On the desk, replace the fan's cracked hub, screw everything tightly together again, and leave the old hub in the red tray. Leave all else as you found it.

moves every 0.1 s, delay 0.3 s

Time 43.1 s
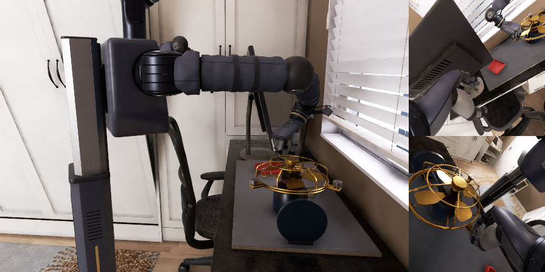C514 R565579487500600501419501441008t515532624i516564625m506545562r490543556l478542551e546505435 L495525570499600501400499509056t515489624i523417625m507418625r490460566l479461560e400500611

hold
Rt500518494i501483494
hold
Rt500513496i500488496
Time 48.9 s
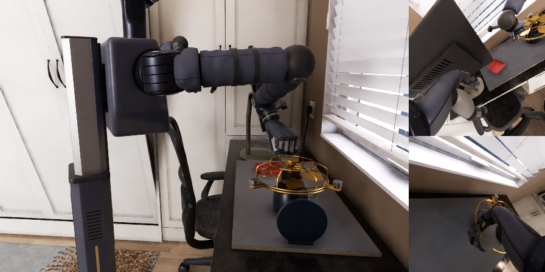C514 R564579488499600500573500432008t516530624i516563625m507544571r490540563l479539557e546497429 L495525571499600501400499509056t515489624i523417625m507418625r490460566l479461560e400500611

R498501499500446500500m500500497r500500497l500500498
R498501499500446500500e492508457
R498501499500447500500m500500497r500501498l500501498
R497501499500449500500
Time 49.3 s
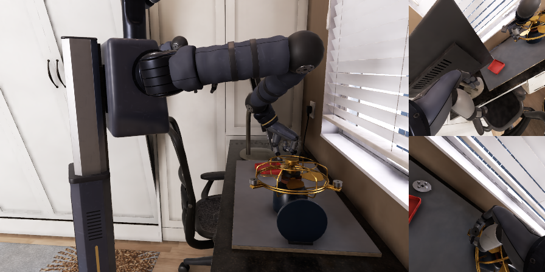C514 R564579488500600500600500508008t516530624i516563625m507544567r490540559l479540554e544492412 L495525570499600501400499509056t515489624i523417625m507418625r490460566l479461560e400501611

R496502498500453501500e496488494
R495503498500462502500i502481493m500501498r499501499l500501499e501481511
R494503499500475501500e505481522
R493504499500482501500e507480528
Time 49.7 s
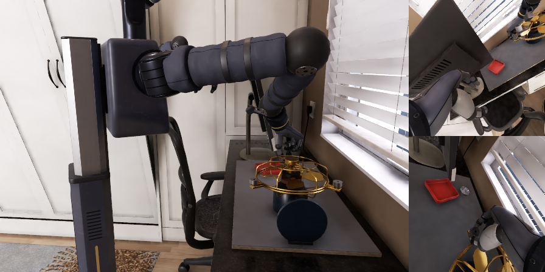C514 R564579488500600499572501569008t516531624i516563625m507544564r490541558l479540552e539493397 L495525570499600501400499509056t515489624i523417625m507418625r490460566l479461560e400501611

R493504498500483501500r500502499e508482532
R494502499500485501500e508491526
R496501500500486500500e509503521
R497501500499484498500
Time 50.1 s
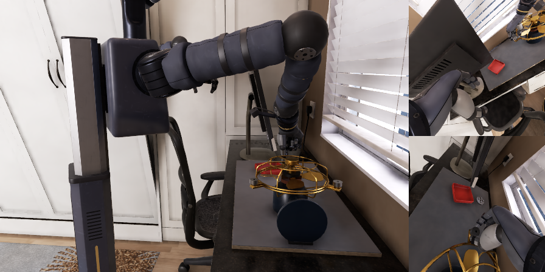C514 R564579488500600500540501592008t515531623i515564625m507545563r490541557l478541551e537486396 L495525570499600501400499509056t515489624i523417625m507418625r490460566l479461560e400501611

R497501500499480499500e509549494
R498501498499475500500
R498501497500471500500
R498501499500466499500
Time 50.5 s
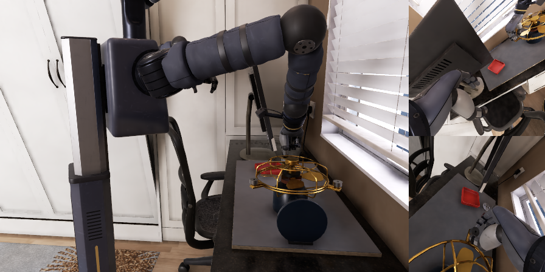C514 R564579488500600499518501598008t516530624i515562625m507545563r490543556l478541551e538483398 L495525571499600501400499509056t515489624i523417625m507418625r490460566l479461560e400501611

R498501499500458500500
R498501499500450500500e519526550
R498501499500447500500
R498501499499446500500
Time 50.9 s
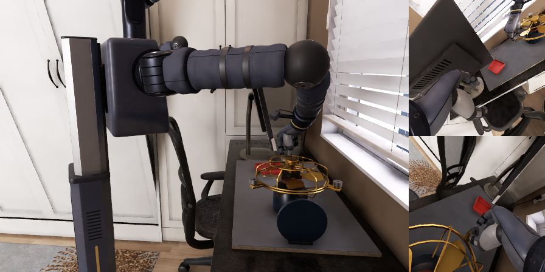C514 R564579488500600500471501596008t516531624i515563625m507545563r490543556l478541551e539500394 L495525570499600501400499509056t515489624i523417625m507418625r490460566l479461560e400501611

R494501500499445500500e514515573
R492501500500444500500e510509576 Le521501503
R492500500499443500500e505506575
R491501500499443500500e501506571
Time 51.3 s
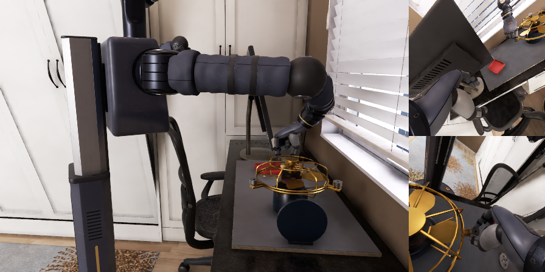C514 R564579487500600500411500546008t516531624i515563625m507545563r490543556l478541551e544507409 L495525570499600501400499509056t515489624i523417625m507418625r490460566l479461560e400500611

R491501500499443500500e497506562
R493501500499445500500e495504554
R493501499499455500500e495503543
R494500499499468499500e496505534
